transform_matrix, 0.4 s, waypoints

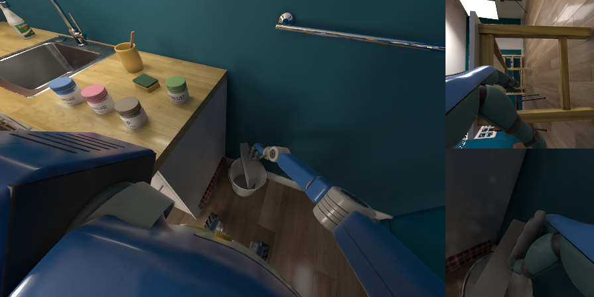R 599 104 554, -17 27 -95, 85 53 0, 17, tips 14 31 124, 20 62 125, 4 63 125. L -219 220 509, -54 -52 -66, 81 -53 -25, 96, tips 15 12 123, 21 -106 124, 4 -106 125. Base. Camera 115 36 1293, 51 27 -82, 47 -88 0
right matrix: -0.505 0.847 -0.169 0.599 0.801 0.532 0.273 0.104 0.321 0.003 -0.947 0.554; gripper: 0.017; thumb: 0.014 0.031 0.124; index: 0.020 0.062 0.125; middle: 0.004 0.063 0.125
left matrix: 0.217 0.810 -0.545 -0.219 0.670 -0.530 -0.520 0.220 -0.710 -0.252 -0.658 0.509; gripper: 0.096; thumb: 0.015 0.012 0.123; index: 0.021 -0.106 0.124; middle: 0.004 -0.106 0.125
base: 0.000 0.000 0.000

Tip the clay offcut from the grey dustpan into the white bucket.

right matrix: -0.316 0.935 -0.160 0.614 0.837 0.354 0.417 0.086 0.446 -0.002 -0.895 0.548; gripper: 0.002; thumb: 0.016 0.053 0.116; index: 0.020 0.049 0.120; middle: 0.005 0.056 0.122
left matrix: 0.218 0.810 -0.544 -0.219 0.671 -0.529 -0.519 0.219 -0.708 -0.252 -0.659 0.509
